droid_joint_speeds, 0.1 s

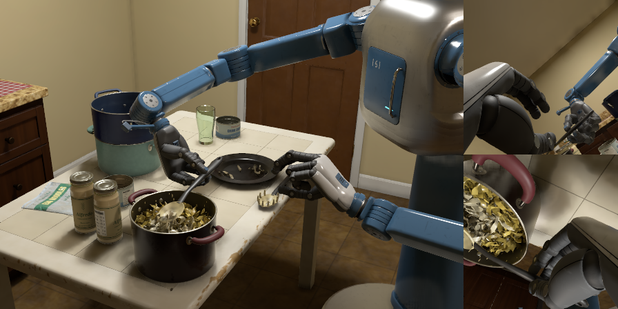R joints 65 40 -75 78 121 -85 92, 670 -96 193, -53 84 -7, -3 -10 -99, 5, tips 20 50 176, 33 76 178, 6 77 177, -15 61 80, -31 60 72. L joints 19 61 -74 132 -105 -42 132, 486 52 224, 71 -63 -31, -18 26 -95, 36, tips 21 -37 177, 34 -95 178, 9 -95 178, -14 -57 94, -31 -56 84. Torso joints 409. Camera 1012 1188 848, -29 -87 -41, -95 31 1

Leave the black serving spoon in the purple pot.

[-0.05, -0.05, -0.03, -0.08, -0.05, 0.00, -0.02, 1.00, 0.000, 0.000, 0.000, 0.000, 0.000, 0.000, 0.000, 0.000, 0.000, 0.000, 0.000, 0.000, 0.000, 0.000, 0.000, 0.00, 0.00, 0.00, 0.00, 0.00, 0.00, 0.00, 0.73, 0.000, 0.000, 0.000, 0.000, 0.000, 0.000, 0.000, 0.000, 0.000, 0.000, 0.000, 0.000, 0.000, 0.000, 0.000, 0.000]
